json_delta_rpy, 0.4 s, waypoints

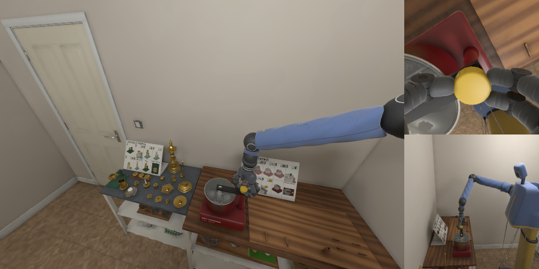R 740 -22 1063, -1 -1 -100, -47 -89 1, 34, tips 0 -30 158, 15 27 160, -15 27 160. Base. Camera 145 27 1767, 81 30 -50, 34 -94 0

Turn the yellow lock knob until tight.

{"arm": {"position": {"x": -0.8, "y": 1.0, "z": -0.5}, "rotation": {"roll": -0.2, "pitch": -0.1, "yaw": -47.0}, "grip": 0.12, "thumb": {"thumb_x": 0.0, "thumb_y": 15.0, "thumb_z": -6.4}, "index": {"index_x": 0.0, "index_y": -13.4, "index_z": -5.7}, "middle": {"middle_x": 0.0, "middle_y": -12.5, "middle_z": -5.7}}}
